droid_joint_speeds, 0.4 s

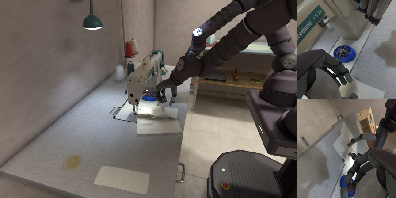R joints 7 23 17 111 25 22 -119, 600 -110 847, 50 0 -86, 0 100 0, 0, tips 17 30 122, 17 53 123, 7 35 80, -9 33 70, -22 32 62. L joints -14 30 -2 118 -55 4 27, 614 67 811, 1 0 -100, -82 57 0, 25, tips 15 -24 138, 21 -62 139, 4 -66 139, -12 -67 136, -28 -70 121. Torso joints 404. Camera 510 798 1261, 23 -83 -51, -96 -27 0

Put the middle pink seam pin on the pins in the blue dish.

[0.00, 0.00, 0.00, 0.00, 0.00, 0.00, 0.01, 1.00, 0.000, 0.000, 0.000, 0.000, 0.000, 0.000, 0.000, 0.000, 0.000, 0.000, 0.000, 0.000, 0.000, 0.000, 0.000, 1.08, 0.27, 1.30, -0.26, 0.41, 0.59, -1.26, 0.72, -0.001, 0.014, 0.002, 0.000, -0.006, 0.003, 0.000, 0.000, 0.000, 0.000, 0.000, 0.000, 0.000, 0.003, 0.000, -0.002]
